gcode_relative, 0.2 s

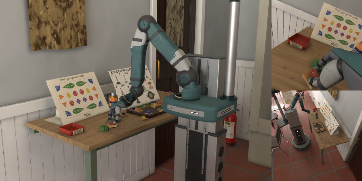R 202 -393 75, 33 -5 -94, -15 -99 0, 10, tips 15 30 124, 15 66 125, 7 43 69. Base. Camera 1503 872 674, -75 -63 -23, -64 77 0

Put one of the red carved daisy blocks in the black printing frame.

G91 G1 X0.0 Y0.0 Z0.0 A0.0 B0.0 C0.0 S0.0
M100 (base) 0.6 0.0 -0.5
